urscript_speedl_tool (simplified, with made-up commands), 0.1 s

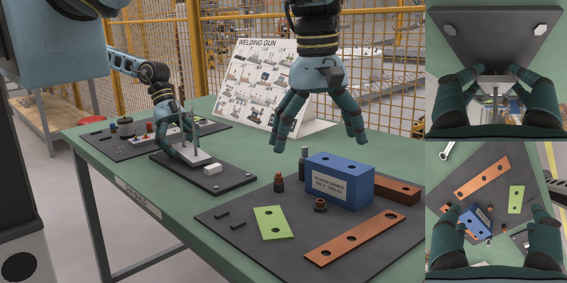R 151 216 591, 0 100 0, -100 0 -6, 112, tips 19 -66 131, 19 66 131, -19 66 131, -19 -66 131. L -114 352 961, 28 87 -41, 83 1 56, 38, tips 18 28 130, 19 -26 130, -19 -35 131, -19 36 131. Base. Camera 381, -3 33 94, 100 9 0

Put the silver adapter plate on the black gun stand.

right: speedl(in_tool([0.000, 0.000, 0.000, 0.00, 0.00, 0.00]), a=5)
right: rq_move(0)
right: set_thumb([0.000, 0.000, 0.000])
right: set_index([0.000, 0.000, 0.000])
right: set_middle([0.000, 0.000, 0.000])
right: set_ring([0.000, 0.000, 0.000])
left: speedl(in_tool([0.003, -0.002, -0.001, 0.00, 0.00, 0.00]), a=5)
left: rq_move(121)
left: set_thumb([0.000, 0.042, 0.005])
left: set_index([0.000, -0.055, 0.005])
left: set_middle([0.000, -0.024, 0.000])
left: set_ring([0.000, 0.020, 0.000])
set_base([0.000, 0.000, 0.00])
